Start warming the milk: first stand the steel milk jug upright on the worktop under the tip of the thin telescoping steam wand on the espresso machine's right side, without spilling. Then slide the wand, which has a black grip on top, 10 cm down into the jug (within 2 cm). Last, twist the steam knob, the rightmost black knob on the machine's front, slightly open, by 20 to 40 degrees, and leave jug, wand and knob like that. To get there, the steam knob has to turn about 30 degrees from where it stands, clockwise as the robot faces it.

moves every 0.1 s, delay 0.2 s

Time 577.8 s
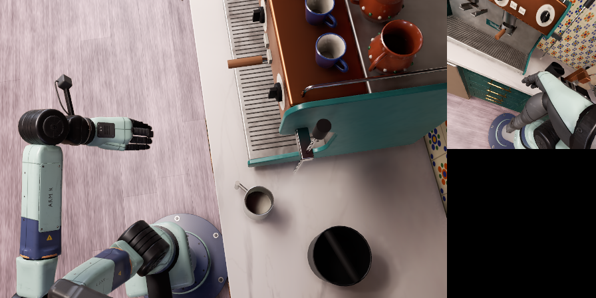C574 R437750336499598518600500504096t515488623i521606624m504606625r487607622l472604602e406726231

hold
R502501499501502499500
R506503496502504499500
R512505493503508497500
R518507489504512496500
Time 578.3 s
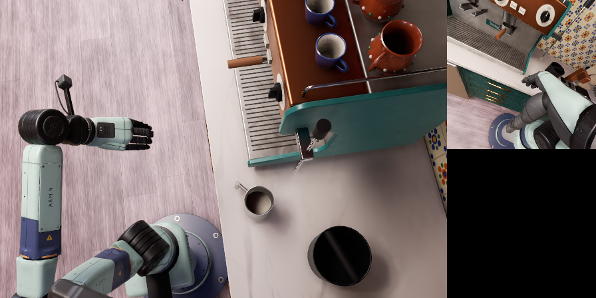C574 R437750336499598518600500504096t515488623i521606624m504606625r487607622l472604602e406726231

R523509486505516494500
R528511483507519493500
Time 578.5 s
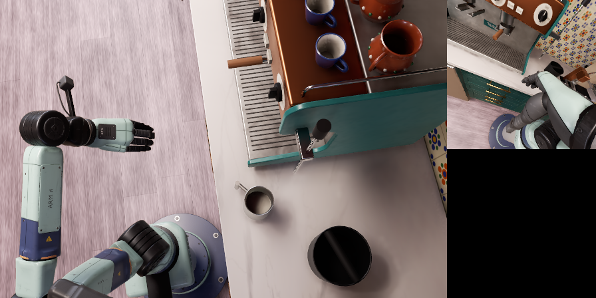C574 R438750335501598520600499501096t515488623i521606624m504606625r487607622l472604602e404727230

R531513481508522492500
R533514480509523492500
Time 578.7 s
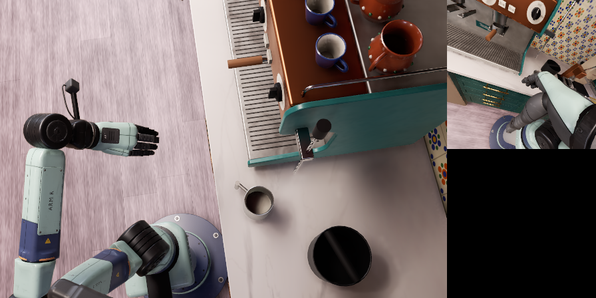C574 R441751333505597522600496493096t515488623i521606624m504606625r487607622l472604602e402729229

R535515479509524492500
R535515479509524492500
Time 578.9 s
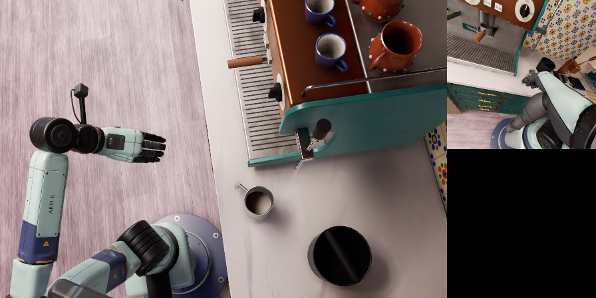C574 R446753331511596525598493482096t515488623i521606624m504606625r487607622l472604602e398731229

R535515479509524492500
R535515479509524491500
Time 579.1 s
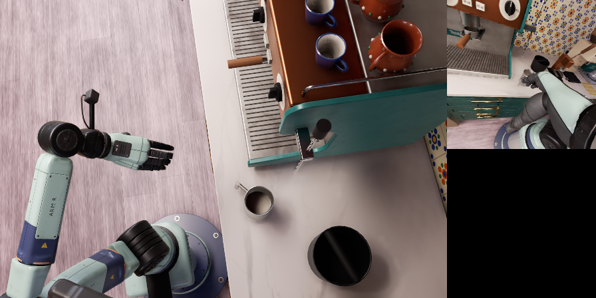C574 R452755328519594528595490469096t515488623i521606624m504606625r487607622l472604602e394734229

R535515480509524491500
R535515480508525491500
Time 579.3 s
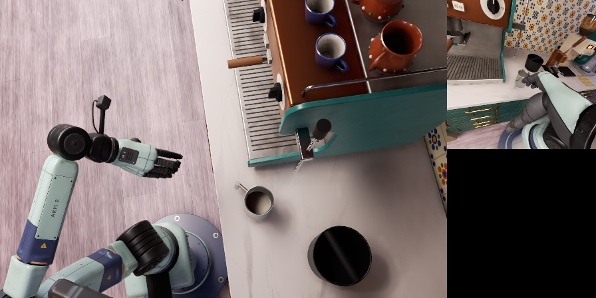C574 R458758325526592529589488457096t515488623i521606624m504606625r487607622l472604602e389736230

R535515480509525492500
R535515480509525492500
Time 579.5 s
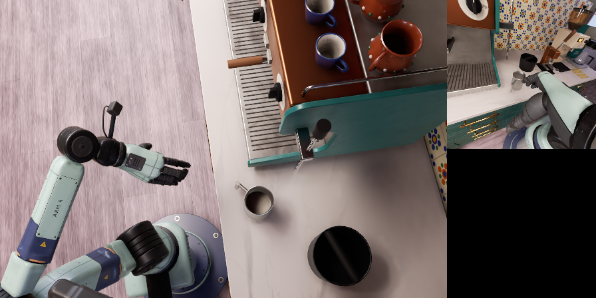C574 R463760322534589530583486445096t515488623i521606624m504606625r487607622l472604602e385737232

R535515480509524492500
R535515481509524491500
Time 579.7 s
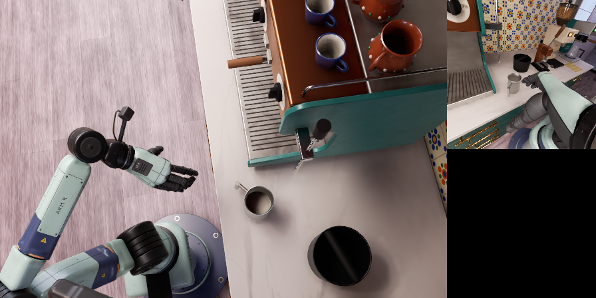C574 R468762319540587529576486437096t515488623i521606624m504606625r487607622l472604602e382738236

R535515481508524491500
R535515481509524491500
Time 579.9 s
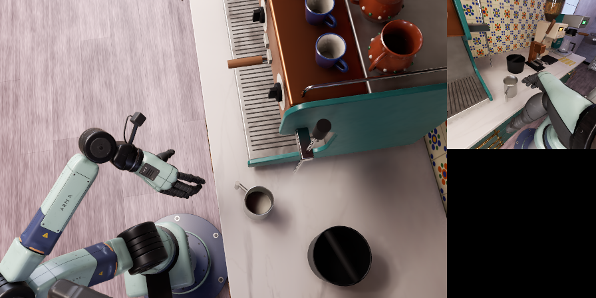C574 R475764315549583527564487424096t515488623i521606624m504606625r487607622l472604602e379739241

R535516481509524492500
R535516481509524492500
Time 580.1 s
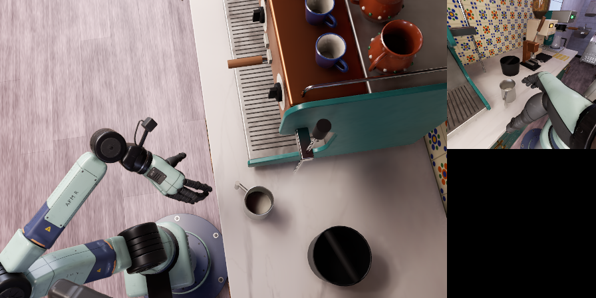C574 R480766312557579524553487416096t515488623i521606624m504606625r487607622l472604602e377739246

R535515481509524492500
R534514482508523492500
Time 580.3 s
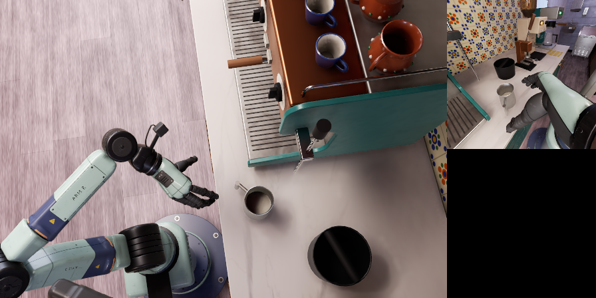C574 R485768310561576521544489411096t515488623i521606624m504606625r487607622l472604602e376738252

R533516484507521493500
R531520486507519493500
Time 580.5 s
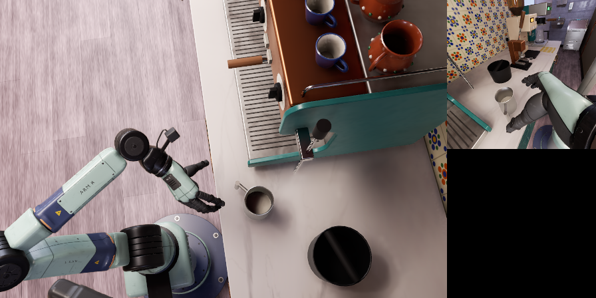C574 R492771306568572515529492405096t515488623i521606624m504606625r487607622l472604602e376736260

R528526489505514495500
R524530493504509497500e517490533
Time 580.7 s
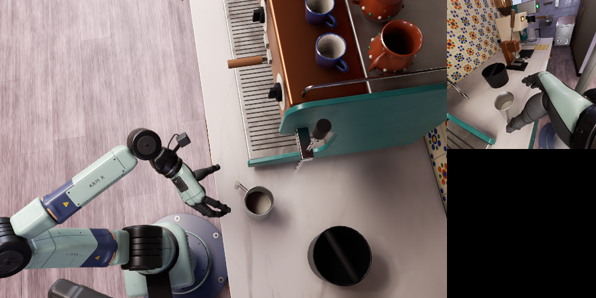C574 R497773303573568510517495402096t515488623i521606624m504606625r487607622l472604602e378734267

R519530496502505498500e510496532
R514528499e503503534
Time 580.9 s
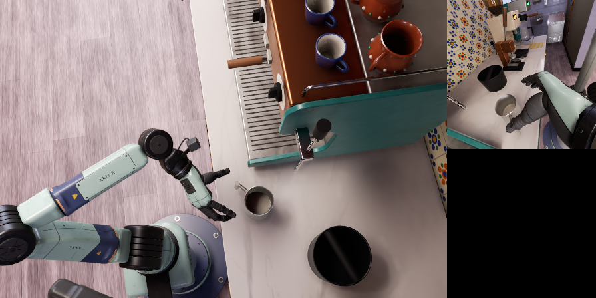C574 R501775302575566506510498400096t515488623i521606624m504606625r487607622l472604602e381732273

R509520500e499506528
R505512500e498505518
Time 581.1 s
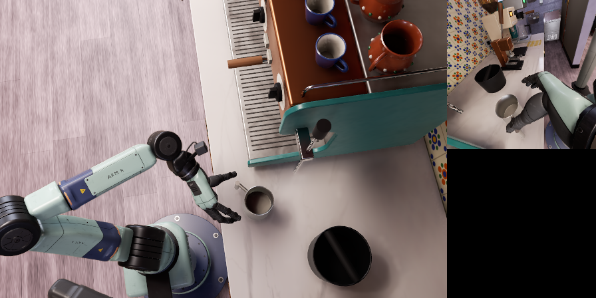C574 R505781300576565503504500400096t515488623i521606624m504606625r487607622l472604602e384731278

hold
R501502500
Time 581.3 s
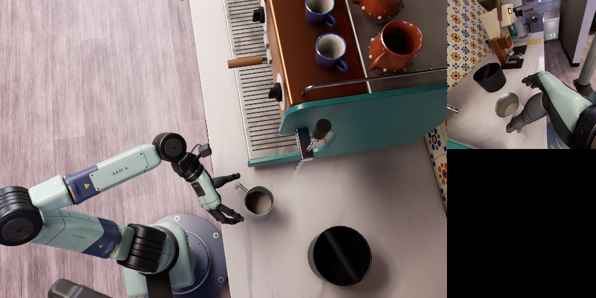C574 R507784300577564503503500400096t515488623i521606624m504606625r487607622l472604602e384731283

hold
hold
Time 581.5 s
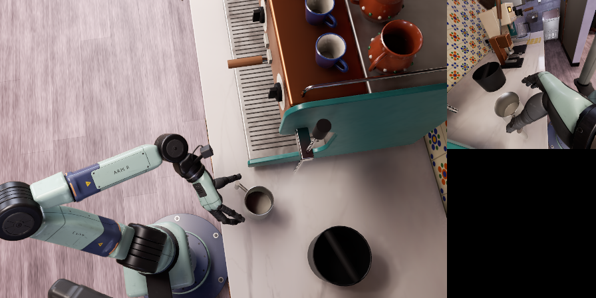C574 R508786300577564502503500400096t515488623i521606624m504606625r487607622l472604602e383732285

R501501500
R505504500e500503511
R510510500e501506523
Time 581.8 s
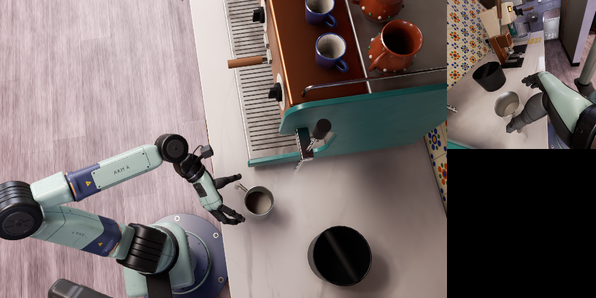C574 R508787300577564503503500400096t515488623i521606624m504606625r487607622l472604602e383732285

R516517501e504508536
R521523501e509507543
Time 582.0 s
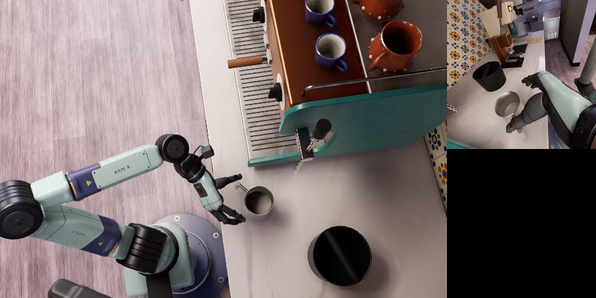C574 R509787300577564503504500400096t515488623i521606624m504606625r487607622l472604602e383732285

R524526501e516504541
R523526500e520501537
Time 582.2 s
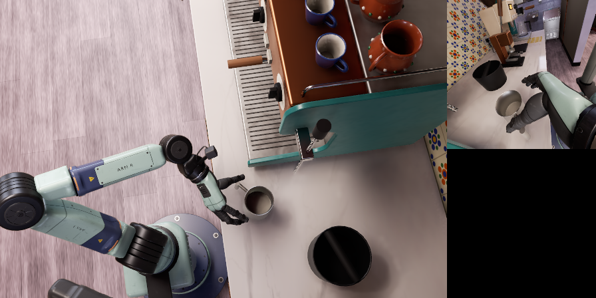C574 R511790300577564503503500400096t515488623i521606624m504606625r487607622l472604602e384733290

R521524500e518503534
R518520500e513507534
